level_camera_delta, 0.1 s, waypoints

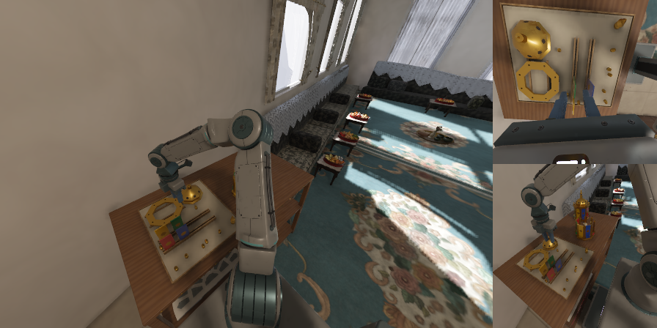R -294 563 480, 0 100 1, 78 0 -62, 30. Base. Camera 796, 1 61 79, 100 -1 0

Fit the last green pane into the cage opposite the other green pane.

R484519487500510501500 B500500500
